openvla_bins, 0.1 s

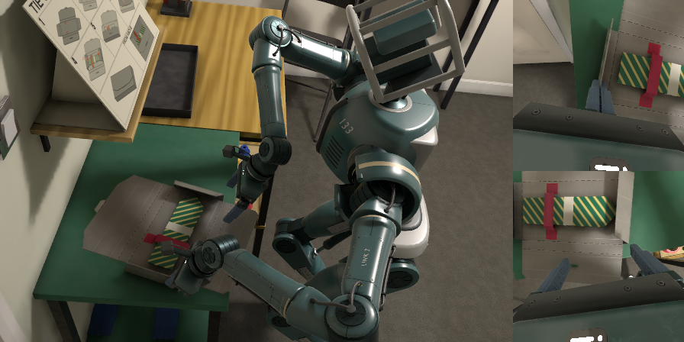R -68 76 1206, -53 59 61, 3 -71 70, 109. L -194 253 1079, -59 44 67, 29 -66 69, 1. Base. Camera 989, 10 -70 -71

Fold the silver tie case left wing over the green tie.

128 128 128 128 128 128 253 122 127 129 126 134 134 0 128 128 128
